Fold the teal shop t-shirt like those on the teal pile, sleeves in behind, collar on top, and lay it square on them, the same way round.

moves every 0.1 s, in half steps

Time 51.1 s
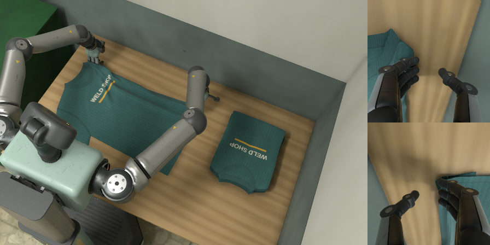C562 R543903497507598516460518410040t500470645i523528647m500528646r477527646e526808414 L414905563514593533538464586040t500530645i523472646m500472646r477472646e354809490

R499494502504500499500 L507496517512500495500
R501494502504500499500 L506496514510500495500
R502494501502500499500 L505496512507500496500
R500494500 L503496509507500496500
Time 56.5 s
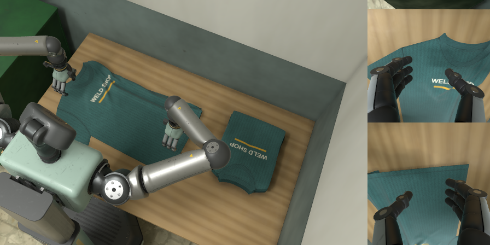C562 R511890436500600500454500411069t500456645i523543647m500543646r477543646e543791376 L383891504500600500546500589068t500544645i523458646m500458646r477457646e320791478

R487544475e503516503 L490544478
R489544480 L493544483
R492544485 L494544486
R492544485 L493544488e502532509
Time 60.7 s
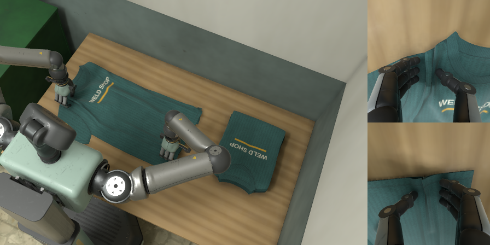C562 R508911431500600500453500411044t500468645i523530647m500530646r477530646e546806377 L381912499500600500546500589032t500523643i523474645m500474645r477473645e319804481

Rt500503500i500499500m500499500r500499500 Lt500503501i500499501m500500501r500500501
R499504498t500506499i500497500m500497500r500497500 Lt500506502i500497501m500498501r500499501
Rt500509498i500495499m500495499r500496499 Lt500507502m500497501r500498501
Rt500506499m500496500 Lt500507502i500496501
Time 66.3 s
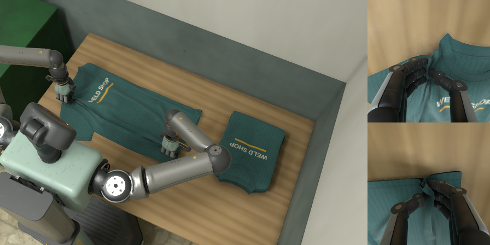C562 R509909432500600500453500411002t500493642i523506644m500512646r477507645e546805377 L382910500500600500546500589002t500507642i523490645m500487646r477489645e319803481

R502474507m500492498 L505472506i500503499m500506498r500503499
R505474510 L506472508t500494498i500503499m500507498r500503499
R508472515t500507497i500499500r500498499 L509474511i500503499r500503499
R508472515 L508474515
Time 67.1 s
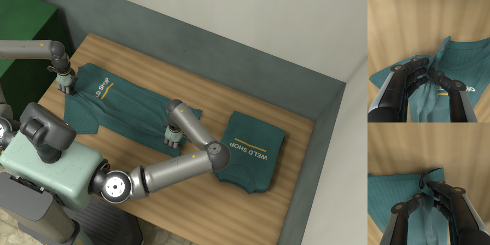C562 R512898438500600500454500411002t500493643i523505644m500512647r477506645e545800378 L385899506500600500546500589001t500506642i523492645m500487647r477492644e322798481

R508486515t500508497 L508486515
R507488512m500491497 L507488512
L505492506
Ri500499500
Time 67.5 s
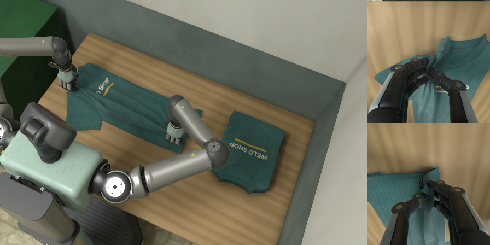C562 R513896441500600500454500411002t500493643i523505644m500512647r477506645e544799380 L387897509500600500546500589001t500506642i523492645m500487647r477492644e324797482

hold
R500498500
Rr500497500
hold
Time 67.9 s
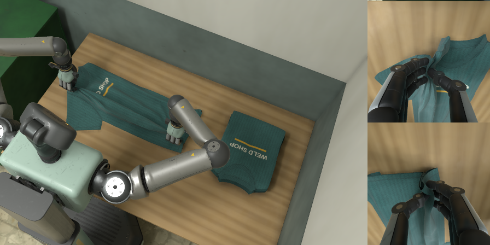C562 R513896442500600500454500411002t500493643i523504644m500512647r477506645e544799380 L387897509500600500546500589001t500506642i523492645m500487647r477492644e324797482

Rt500508496m500490497r500497499
R499500498i500499500 L498498499
hold
R501500498t500509496r500497499
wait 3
Rm500489496
hold
hold
R503492505 L503492505
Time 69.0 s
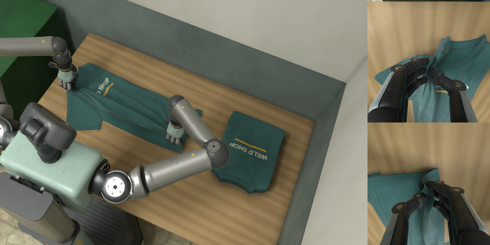C562 R514896442500600500454500411002t500493643i523503644m500512648r477505645e544800380 L387897509500600500546500589001t500506642i523492645m500487647r477492644e324797482

R507484512 L507484512502500499500
R507478517502500499500 L509478517
R509476517 L509476517
R513472521502500499500e493482510 L509474517502500499500
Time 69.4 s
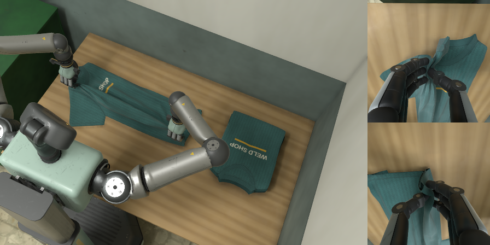C562 R515893445501600501454501411002t500493643i523503644m500512648r477505645e543798381 L389893513501600501546499589001t500506642i523492645m500487647r477492644e326796482

R514472523502500499500 L511472520
R513470525502500499500i500499500 L511468524502500499500
R513468525503500497500 L515466525502500499500
R515466527e487474515 L515464527504500499500
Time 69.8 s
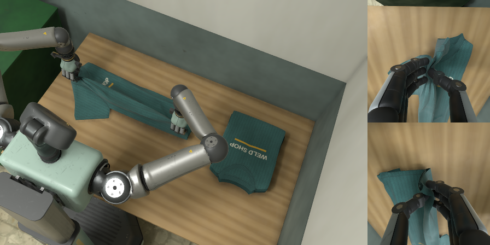C562 R518886451502600503454504411002t500493643i523503644m500512647r477505645e542794383 L391887518502600503546497589001t500506642i523492645m500487647r477492644e328793482

R516464530502500499500e483464516 L515464527504500499500
R516462530505500497500e483468514 L515464527502500499500
R518460530 L516462530503502497500e527478500
R518462530502502499500 L516460530505500497500
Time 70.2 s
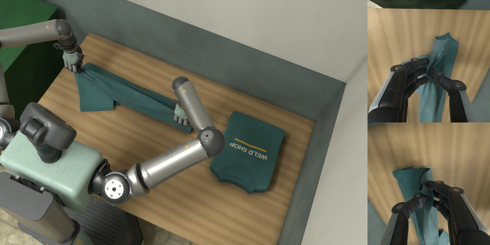C562 R522878458503600505454506411002t500493643i523503644m500512647r477505645e538787385 L395879525503600505547494588001t500506642i523492645m500487647r477492644e333789482

R518462530504502499500 L516460530504500499500
R517460532505500497500 L516462530504500499500
R518462530 L516462530
R516462530503500497500 L516462530502500499500
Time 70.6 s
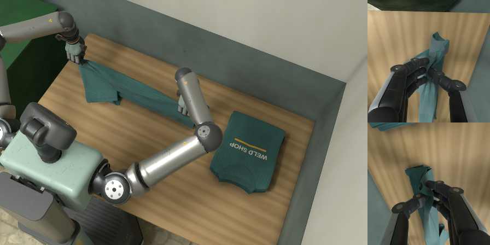C562 R526870465504600507453509412002t500493643i523503644m500512647r477505645e536784389 L399871532504600508547491588001t500506642i523492645m500487647r477492644e338785482

R516464530 L515464527505500497500
R515464527504500499500e479476521 L515464525
R513466525505500497500e476470518 L513466525502500499500
R515468525e475476520 L511468524502500499500
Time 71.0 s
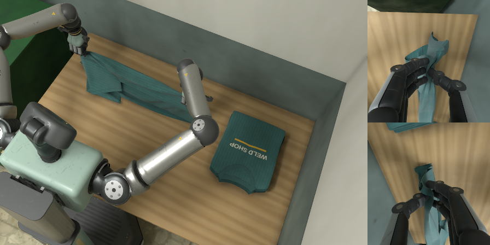C562 R530863472505599510454511412002t500493643i523503644m500512647r477505645e532779392 L402863539505599510546489588001t500506642i523492645m500487647r477492644e344782482

R514470523502500499500 L512470522504500499500
R511472520502500499500 L511474520
R511476518 L509476517502500499500
R510478516502500499500 L508478515
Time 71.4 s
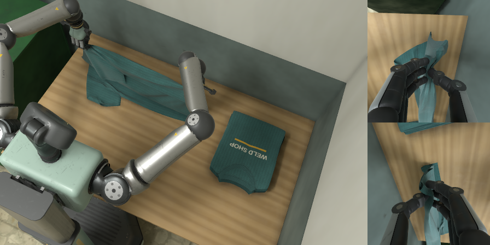C562 R533857478506599511454513412002t500493643i523503644m500512647r477505645e528776395 L405858544506599512546487588001t500506642i523492645m500487647r477492644e349780481

R507482512 L505480512502500499500e526490497
R503488505 L503488505e520488496
Le513498500
hold
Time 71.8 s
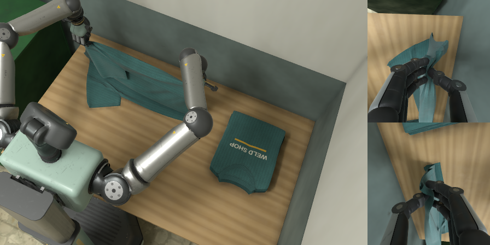C562 R534855479507599512454514412002t500493643i523503644m500512647r477505645e527776396 L406855546506599513546486587001t500506642i523492645m500487646r477492644e352778480

hold
L499498498
hold
hold
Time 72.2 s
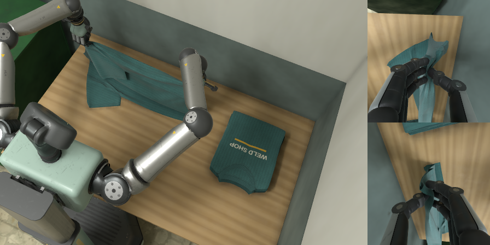C562 R534855480507599512454514412002t500493643i523503644m500512647r477505645e527776396 L406855546506599513546486587001t500506642i523492645m500487646r477492644e352778481

hold
hold
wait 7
R497504495 L496504493
R496510493500498500500 L493508488500498500500
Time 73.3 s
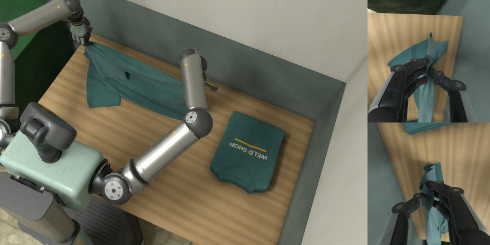C562 R533856479507599512454514412002t500493643i523503644m500512647r477505645e527776396 L406856545506599513546486587001t500506642i523492645m500487646r477492644e351779481

R495512490 L490510484
R493512488 L491510483
R491514487500498500500 L491510481500498500500
R492516485 L489512480
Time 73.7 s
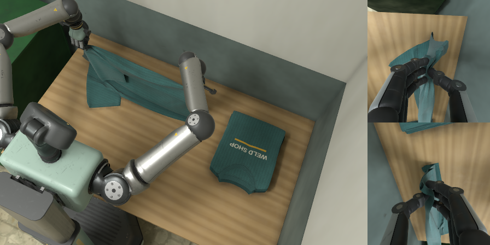C562 R532858478507599512455514412002t500493643i523503644m500512647r477505645e529777394 L404858543506599513545486588001t500506642i523492645m500487646r477492644e347779481

R493516483 L488512478
R491516483502498501500 L489512476
R489516480 L487512475500498500500
R490518478 L485514473
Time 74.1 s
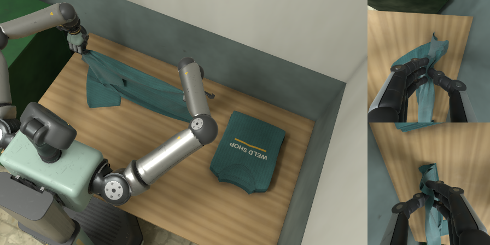C562 R531863474506599513456514411001t500493643i523503644m500512647r477505645e532779391 L402862537506599513544486589001t500506642i523492645m500487646r477492644e341781480

R490518478502498499500 L486514471502498499500
R490520478 L486514471
R488520478 L486514471
R489522480 L487516473
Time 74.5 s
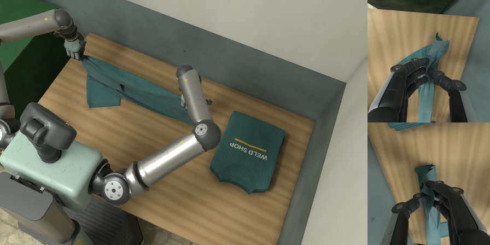C562 R529867470507599514457516411001t500493643i523503644m500512647r477505645e535781387 L399865531507599514543484589001t500506642i523492645m500487646r477492644e334782480

R491524481502498499500 L487522473501498498500
R491526481 L487524473
R489528480 L487526473502500499500
R489530480502500499500 L487528475
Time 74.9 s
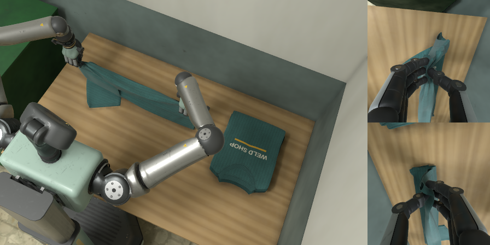C562 R527873466507599515458517411001t500493643i523503644m500512647r477505645e537784385 L397870526508599515543483589001t500506642i523492645m500487646r477492644e328785479

R491530481 L487530475
R491530481502498501500e506510493 L489530476502498501500e487508500
R491530481502498501500 L489530476502498499500
R492528479 L487530473
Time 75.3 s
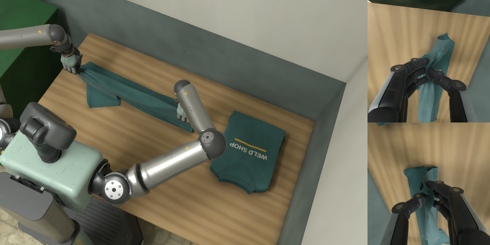C562 R525881462508598517459518411001t500493643i523503644m500512647r477505645e539787382 L394877521508598517542482589001t500506642i523492645m500487646r477492644e324788479

R488528478502498499500 L487530473
R489530480e512528493 L487530475502498499500
R490530478502500499500e516536490 L487530473
R490530478 L487530473502498499500
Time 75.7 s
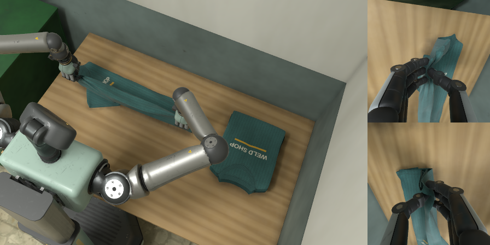C562 R523887458508598518459520411001t500493643i523503644m500512647r477505645e542792380 L392885516508598518541480589001t500506642i523492645m500487646r477492644e320792478

R491528481502498499500 L487528473
R489528480 L487528475
R490526478e508526494 L489526476502500499500
R490526478502500499500e512534489 L489526476
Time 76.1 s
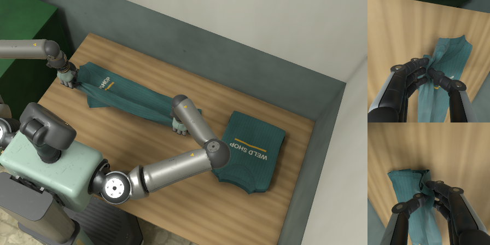C562 R521894454509598519460521411001t500493643i523503644m500512647r477505645e544797378 L389891510509598519540479589001t500506642i523492645m500487646r477492644e317795478

R490524478 L489526476502498499500
R490522478 L489524476
R488518478502498501500 L489522476e487528500
R489516476502500499500 L489522476
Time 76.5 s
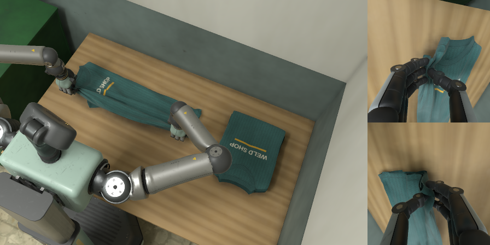C562 R519898450509597521461523411001t500493643i523503644m500512647r477505645e546801375 L387896506509597521539477589001t500506642i523492645m500487646r477492644e314799477

R490516476502500499500 L489522476502500499500
R490516478 L490518478
R490514478 L490518478
R490512478 L490516478502500501500
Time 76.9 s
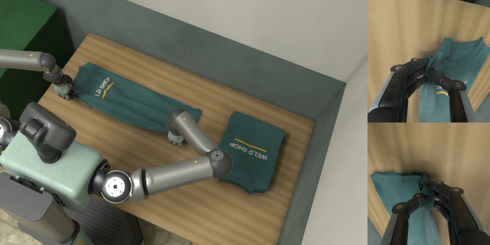C562 R517903445510597522461524411001t500493643i523503644m500512647r477505645e547804372 L385901501510597522539476589001t500506642i523492645m500487646r477492644e311803477

R489512480502500499500 L489516480502500499500
R491512481 L491514481
R491510481 L491512481
R493508481 L493512483502500501500
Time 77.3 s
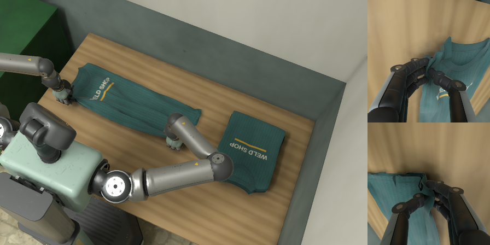C562 R515906441510597523461525411001t500493643i523503644m500512647r477505645e548806370 L383905497510597523539475589001t500506642i523492645m500487646r477492644e309805476

R493506483 L494512484
R494506484502500501500 L494510486
R497502491 L494504492501500498500
R497500495
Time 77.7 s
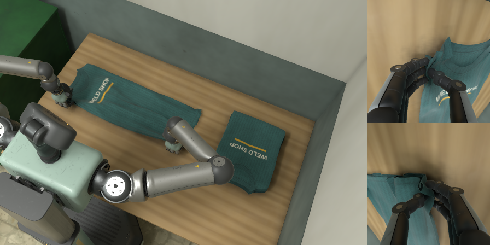C562 R514907438510597524461526412001t500493643i523503644m500512647r477505645e548807368 L382907495510597524539474588001t500506642i523492645m500487646r477492644e308807475

hold
hold
hold
hold
R498498493 L497498495
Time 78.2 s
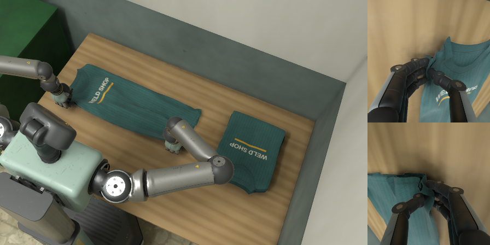C562 R514907438510597524461526412001t500493643i523503644m500512647r477505645e548807368 L382907494511597524539474588001t500506642i523492645m500487646r477492644e307807475

R495500488 L497500491
R494500486 L493500488
R493500483 L492500485
R491500481 L492500485r500502500
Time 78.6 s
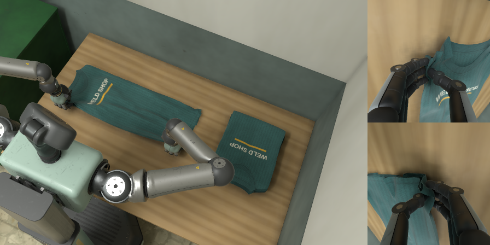C562 R513907435510597524461526412001t500493643i523503644m500512647r477505645e548808366 L381907492511597524539474588001t500506642i523492645m500487646r477492644e306807474

R492500479 L492500485
R494502479 L492500485i500503499
R493502481 L494500486t500493497
R492500485 L495500488
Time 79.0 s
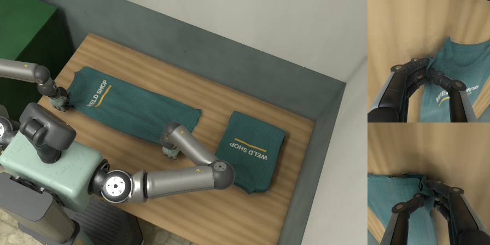C562 R511908431510597524461526412001t500493643i523503644m500512647r477505645e549809364 L380908489511597524539474588001t500506642i523493645m500487646r477493645e305808474

R493500488 L495500490
hold
hold
hold
hold
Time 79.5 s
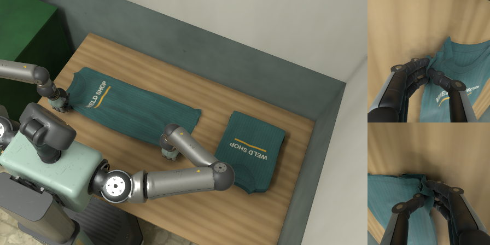C562 R511908430510597524461526412001t500493643i523503644m500512647r477505645e549809363 L379908488511597524539474588001t500506642i523493645m500487646r477493645e304808473

hold
R497496495498500499500t500508496i500501500m500491497r500498499 L497498495499500502500t500495498i500502500m500507498r500501500
R498496493496500501500t500503499i500503501m500493498r500501500 L496498493497500503500t500499500i500499501m500505499r500498501
R498496493495500503500t500494501i500509502m500500499r500507501 L496496493495500503500t500509502i500493501m500498500r500493501
R496498493495500503500t500495501i500507502m500498499r500505501 L496496493493500502500t500507502i500496501m500500499r500495501
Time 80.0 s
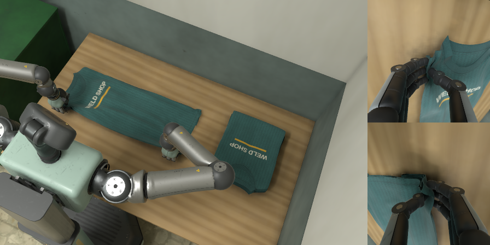C562 R510908429509597521461523411003t500492644i523506645m500512647r477507646e549808364 L379908487509597521539477589003t500508643i523490646m500488647r477491646e305808474

R496498493495500503500t500491501i500508501m500502499r500508501 L496498493495500503500t500511502i500493501m500496500r500493501
R496496493495500503500t500494501i500503500m500500499r500503500 L496498493495500503500t500504501i500498500m500499500r500498501
R496496493495500503500t500494501i500505501m500504500r500504501 L498498493495500503500t500506500i500495500m500496500r500495500
R496496493495500503500t500498500i500502500m500502500r500502500 L498496493495500503500t500502500i500498500m500498500r500498500
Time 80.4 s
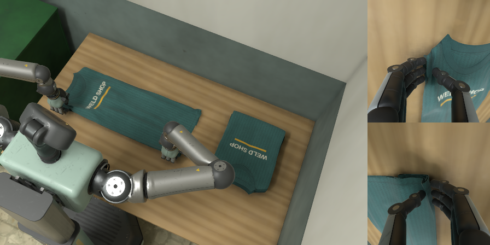C562 R510907428507598517460519410011t500484645i523513646m500513646r477513646e549808364 L378908486507598517540481590013t500516645i523485646m500485646r477485646e306807474

R498498493493500502500t500496500i500505500m500505500r500505500 L496496493495500503500t500505500i500495500m500495500r500495500
R498498493t500499500i500502500m500502500r500502500 L496498493495500503500t500502500i500498500m500498500r500498500
R496496493496500501500t500496500i500505500m500504500r500504500 L496498493495500503500t500505500i500495500m500495500r500495500
R496496493495500503500t500494500i500507500m500507500r500506500 L496498493496500501500t500507500i500493500m500493500r500493500
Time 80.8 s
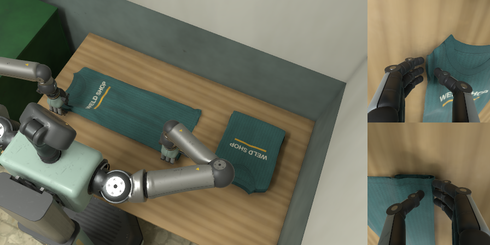C562 R509907426506599514460515410017t500482645i523516646m500516646r477517646e548807365 L377907485506599514540485590020t500520645i523482646m500482646r477482646e307806475

R496496493495500503500t500490500i500510500m500510500r500509500 L496498493496500501500t500510500i500490500m500490500r500490500
R496498493495500503500t500489500i500511500m500511500r500511500 L496498493493500502500t500510500i500491500m500490500r500490500
R498498493495500503500t500491500m500509500r500509500 L498496493495500503500
R498498493495500503500i500505500m500505500 L498496493495500503500r500497500
